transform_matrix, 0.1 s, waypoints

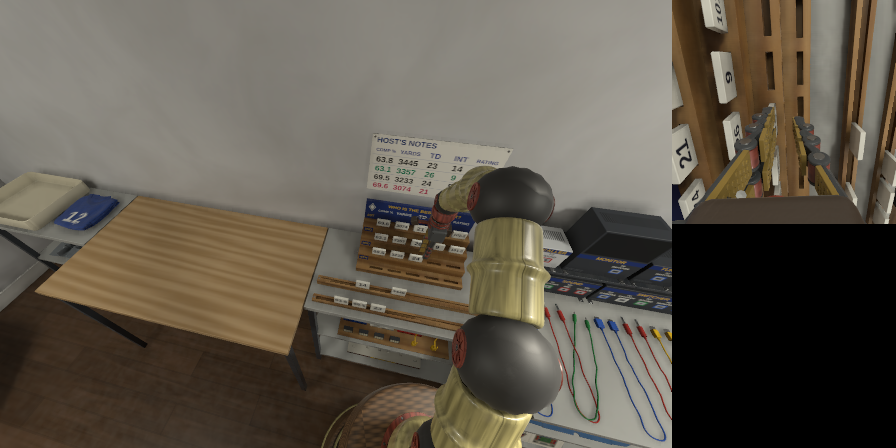R 634 -216 158, 3 -1 -100, -96 29 -3, 20. Base. Camera 60 183 992, 67 -5 -74, -8 -100 0
matrix: -0.293 -0.956 0.028 0.634 -0.956 0.293 -0.010 -0.216 0.001 -0.029 -1.000 0.158; gripper: 0.020
base: 0.000 0.000 0.000

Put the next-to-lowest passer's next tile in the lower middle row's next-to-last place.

matrix: -0.295 -0.955 0.016 0.585 -0.955 0.295 -0.008 -0.243 0.002 -0.018 -1.000 0.181
base: 0.001 0.000 0.000
